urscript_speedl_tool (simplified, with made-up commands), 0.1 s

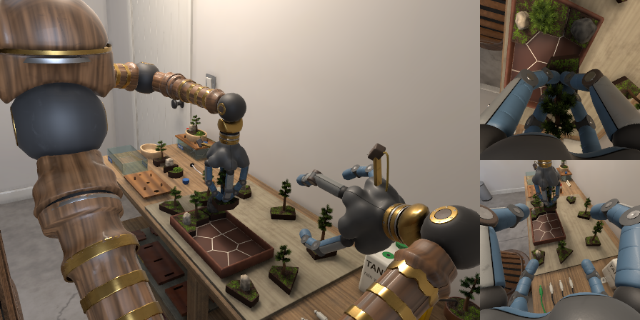R 200 354 655, -34 34 88, 74 67 3, 132, tips 0 -76 179, 75 0 179, 0 76 179, -75 0 179. L -16 539 1025, -3 100 3, -19 -3 98, 6, tips 0 13 179, 14 1 179, 0 -13 179, -12 0 178. Base. Camera 690, 2 38 93, 100 -6 0

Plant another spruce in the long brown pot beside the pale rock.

right: speedl(in_tool([0.000, 0.000, 0.000, 0.00, 0.00, 0.00]), a=5)
right: rq_move(82)
right: set_thumb([0.000, 0.000, 0.000])
right: set_index([0.000, 0.000, 0.000])
right: set_middle([0.000, 0.000, 0.000])
right: set_ring([0.000, 0.000, 0.000])
left: speedl(in_tool([0.130, -0.055, 0.107, -0.02, 0.07, 0.87]), a=5)
left: rq_move(255)
left: set_thumb([0.000, 0.000, 0.000])
left: set_index([0.000, 0.000, 0.000])
left: set_middle([0.000, 0.000, 0.000])
left: set_ring([0.000, 0.000, 0.000])
set_base([0.000, 0.000, 0.00])
